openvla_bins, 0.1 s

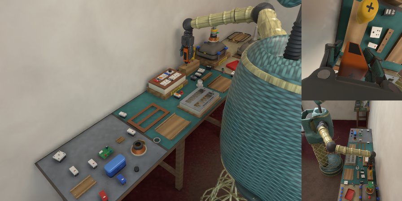R 275 -348 1691, 4 79 61, 73 39 -56, 62. Camera 933, -6 -79 -61

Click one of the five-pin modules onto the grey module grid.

128 120 122 128 128 128 139
